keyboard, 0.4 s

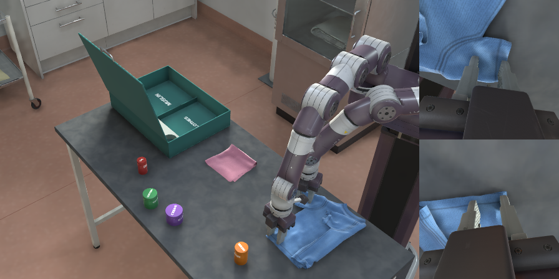R 213 1301 994, -3 100 -3, -63 0 77, 33. L 332 1299 1161, 7 100 6, -87 3 49, 32. Base. Camera 1317, 0 66 75, 100 0 0

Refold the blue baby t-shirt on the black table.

R> f2 w1 x5 L> f2
